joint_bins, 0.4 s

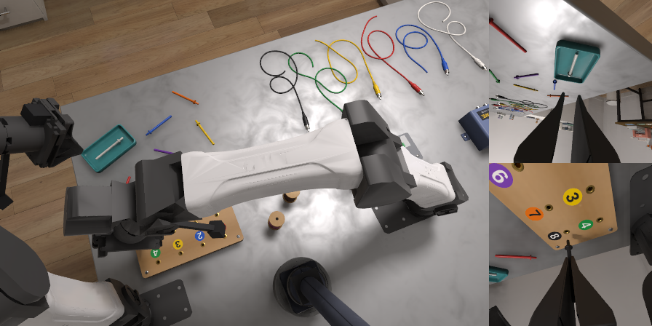R joints 77 46 55 49 90 0, 180 230 67, 12 48 -87, -97 23 0, 4. L joints -15 6 109 58 51 -80, 382 309 84, 25 -59 -77, 92 39 0, 15. Camera 29 104 667, 34 -14 -93, -36 -93 1

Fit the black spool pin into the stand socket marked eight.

128 128 131 125 128 128 0 128 128 128 128 128 128 52
